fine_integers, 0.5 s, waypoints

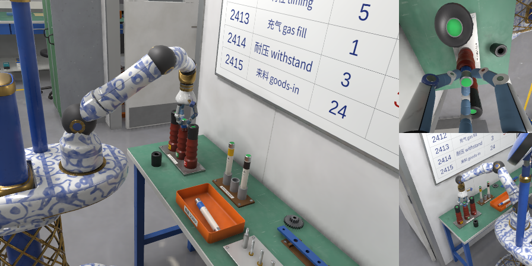R 544 164 199, 0 -1 -100, -77 63 -1, 24, tips 0 -18 146, 19 11 147, -17 11 146. Base. Camera -131 -1100 835, 46 77 -43, 87 -48 8
54420,16409,19927,13418,-28356,127,2393,0,-1807,14649,1863,1072,14669,-1735,1061,14596,0,0,0

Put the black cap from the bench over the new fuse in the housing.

54412,16458,20104,13421,-28362,124,4456,0,-3036,14631,2626,1525,14667,-2676,1538,14612,14,-13,2
